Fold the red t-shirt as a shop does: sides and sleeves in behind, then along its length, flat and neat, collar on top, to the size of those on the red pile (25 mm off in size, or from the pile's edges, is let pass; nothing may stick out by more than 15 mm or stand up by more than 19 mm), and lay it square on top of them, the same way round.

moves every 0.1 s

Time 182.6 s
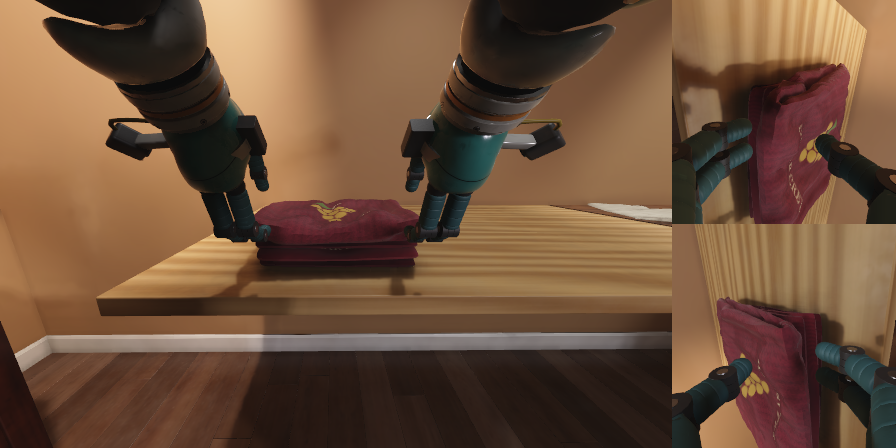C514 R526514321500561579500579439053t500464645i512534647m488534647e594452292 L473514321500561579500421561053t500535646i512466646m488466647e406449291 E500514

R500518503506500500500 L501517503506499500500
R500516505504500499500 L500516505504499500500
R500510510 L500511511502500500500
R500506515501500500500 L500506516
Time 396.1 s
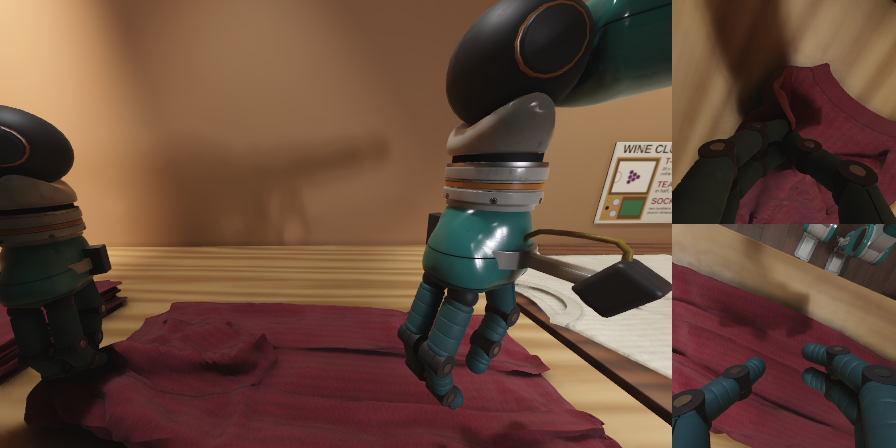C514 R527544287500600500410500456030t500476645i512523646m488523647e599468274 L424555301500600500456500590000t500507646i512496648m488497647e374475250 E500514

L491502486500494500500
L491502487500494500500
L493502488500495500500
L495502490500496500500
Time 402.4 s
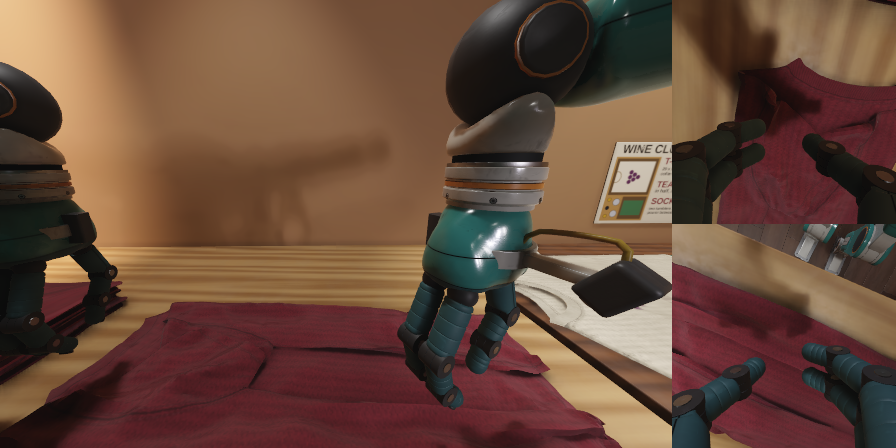C514 R527544287500600500410500456030t500476645i512523646m488523647e599468274 L424545303500600500490500600030t500524645i512477646m488477647e374471250 E500514

L518493503500513500500
L517496502500510500500e508498511
L514498501500508500500
L508500501
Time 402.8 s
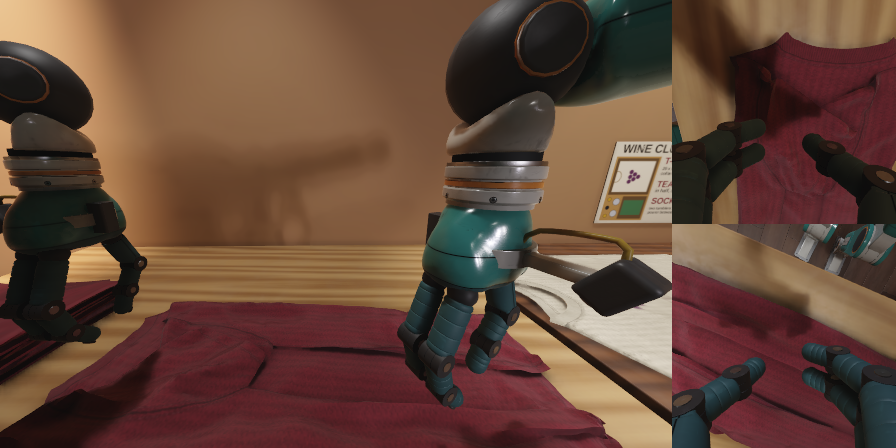C514 R527543287500600500410500456030t500476645i512523646m488523647e599468275 L431542304500600500507500600030t500524645i512477646m488477647e377470254 E500514

L502500501500501500500
hold
hold
R499501501 L506501503500503500500
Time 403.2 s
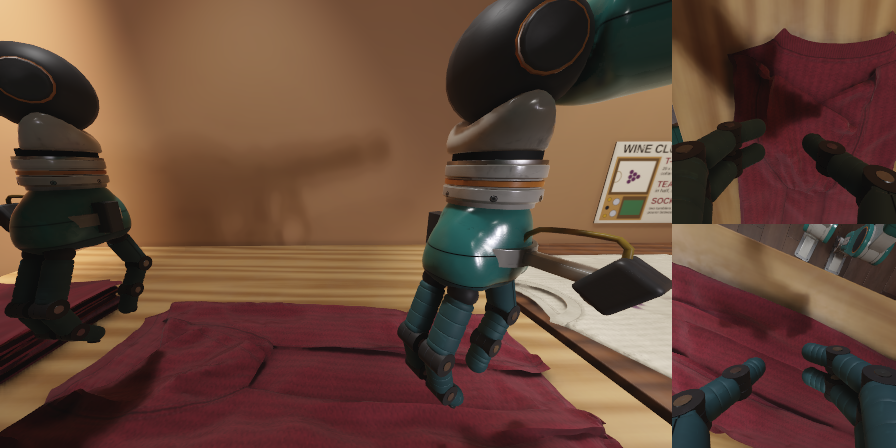C514 R526543287500600500410500456030t500476645i512523646m488523647e599467275 L432542304500600500508500600030t500524645i512477646m488477647e378470255 E500514

R497502503 L514501506500507500500
R496502504 L520502510500509500500
R496502504 L523502512500511500500
R495502504 L527503513500513500500
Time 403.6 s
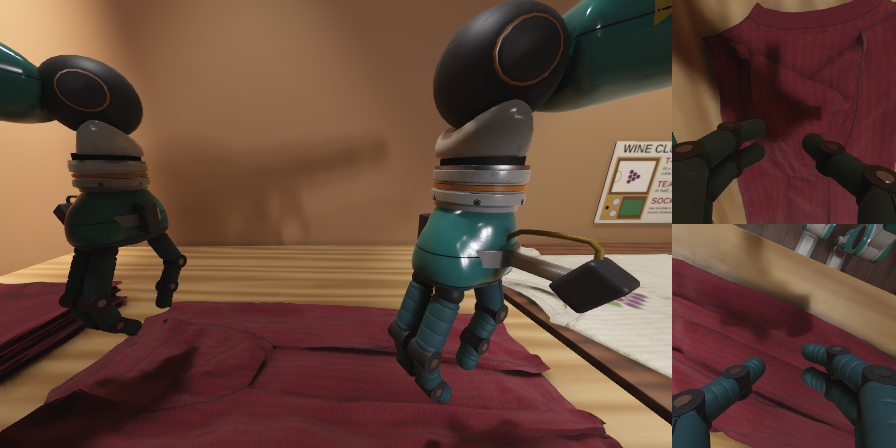C514 R525544289500600500410500456030t500476645i512523646m488523647e597468275 L441543309500600500523500597030t500524645i512477646m488477647e383472261 E500514

R494502505 L530503514500514500500
R494502505 L530503515500515500500
R494502505 L530503515500515500500
R494503506 L531503515500515500500
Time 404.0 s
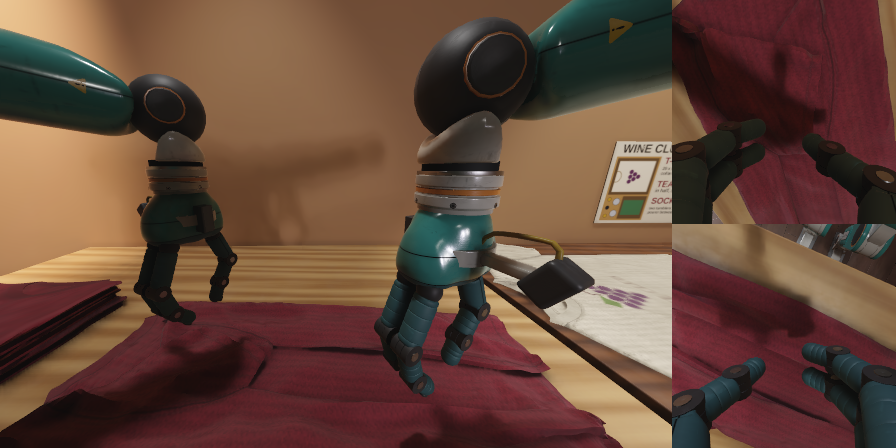C514 R522545291500600500410500456030t500476645i512523646m488523647e594469277 L454545315500600499545501590030t500524645i512477646m488477647e394475270 E500514

R494503505 L531503515501515500500
R494502505 L530503515501514500500
R495502505 L530503515500514500500
R494502505 L531503515500515499500
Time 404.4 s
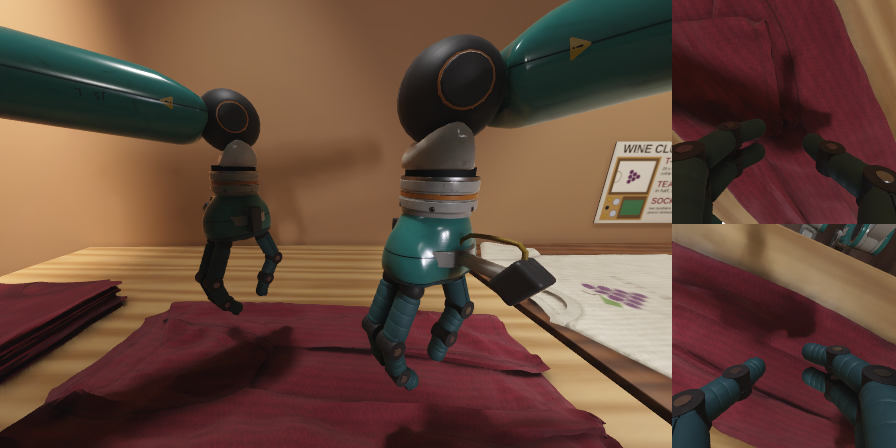C514 R520546293500600500410500456030t500476645i512523646m488523647e591470278 L467546322500600499563501577030t500524645i512477646m488477647e407478277 E500514

R494503505 L531503515501515499500
R494502505 L531503515501515500500
R494502506 L530503515500514500500
R494502506500499500500 L530503514500514500500
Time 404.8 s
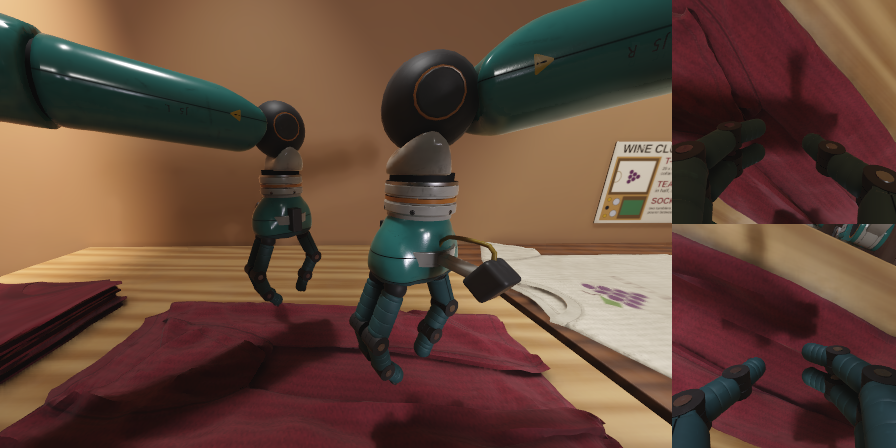C514 R517547296500600500410500456030t500476645i512523646m488523647e588471280 L481547329500600499579501561030t500524645i512477646m488477647e421480282 E500514

R495503505 L530503514501515500500
R495502504 L528502514501514500500
R495502504 L525503512500512500500
R496502504 L521503510500510500500
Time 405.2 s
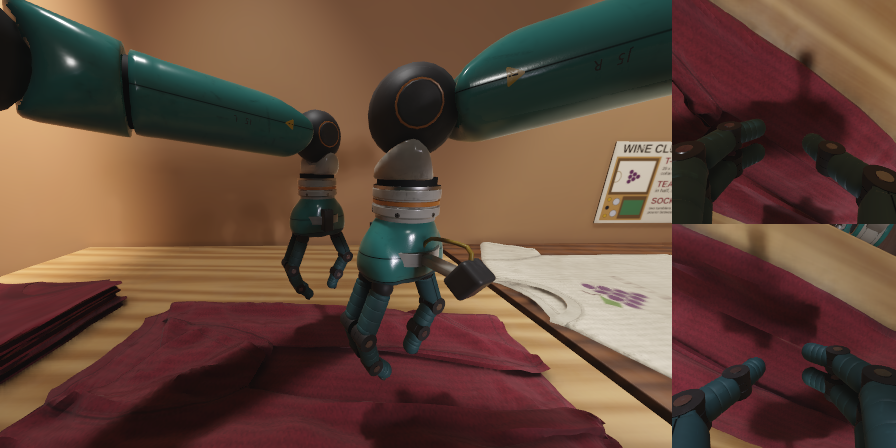C514 R515548298500600500411500455030t500476645i512523646m488523647e586472281 L492548335500600499590501544030t500524645i512477646m488477647e437481285 E500514

R497501503 L516502508501507499500
L508500504501504499500
R499500500 L502500501
hold
hold
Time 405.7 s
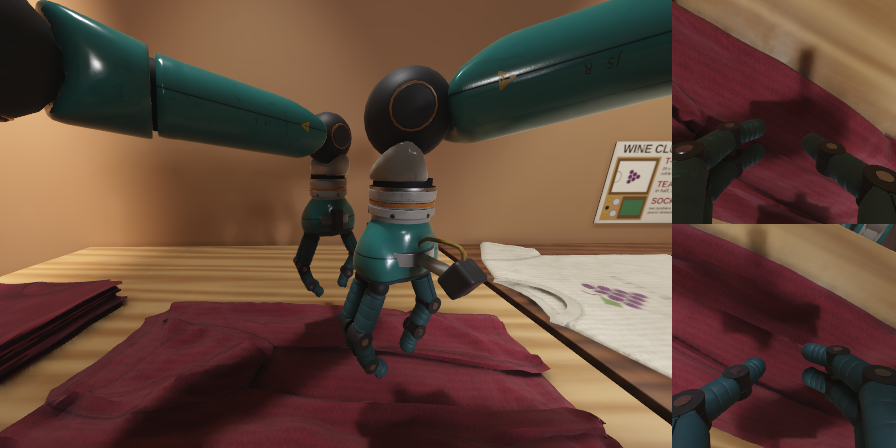C514 R514548298500600500411500455030t500476645i512523646m488523647e585473281 L496548336500600500592500539030t500524645i512477646m488477647e443482285 E500514

B500500499
B501500492
B503499479
B505498465
